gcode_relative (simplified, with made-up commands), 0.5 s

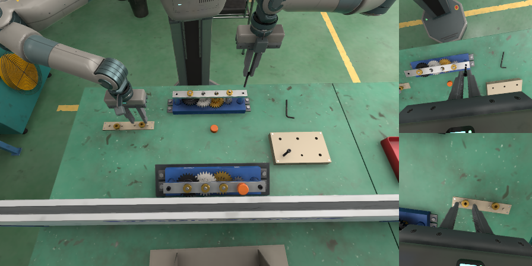R 501 -307 61, 0 0 -100, -16 -99 0, 41. L 468 131 210, 0 0 -100, 17 99 0, 12. Base. Camera 933 -126 736, -44 7 -90, 18 98 -1

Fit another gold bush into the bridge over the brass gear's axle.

T1 G91 G1 X0.3 Y1.0 Z-0.8
T2 G91 G1 X-0.4 Y0.9 Z-0.9 A0.0 B0.0 C0.0 S0.3
